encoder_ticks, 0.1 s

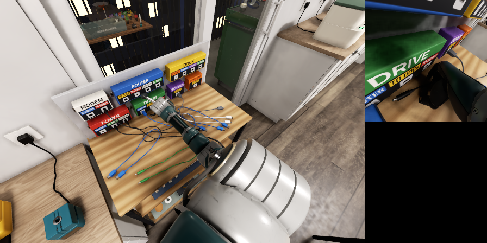R joints 14 25 5 80 -7 -70 80, 563 -458 2, 30 7 -95, 20 -98 -1, 13, tips 17 27 106, 17 67 108, 7 43 74, -10 40 66, -21 39 60. Torso joints 758. Base. Head -52 52. Camera 100 -64 672, 38 -48 -79, -78 -62 0
2206,2336,2105,2959,1964,1253,2956,13,17,27,106,17,67,108,7,43,74,-10,40,66,-21,39,60,758,0,0,2048,1461,2635

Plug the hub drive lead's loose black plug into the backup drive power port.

2205,2334,2104,2954,1962,1259,2958,14,17,27,106,17,67,108,7,43,74,-10,40,67,-21,39,60,758,0,0,2048,1461,2635
